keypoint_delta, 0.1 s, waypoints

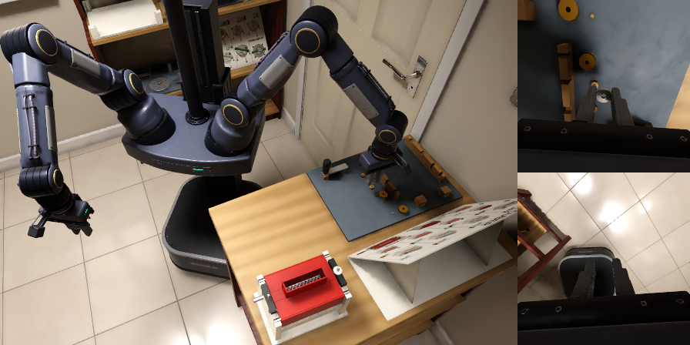R -504 857 486, 0 100 0, -99 0 16, 24. L 324 893 668, 1 100 0, -94 1 -34, 20. Base. Camera 969, -2 79 62, 100 3 0

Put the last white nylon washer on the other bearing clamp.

R500500500501500500501501500 L472471465517501507480501493 B500500500
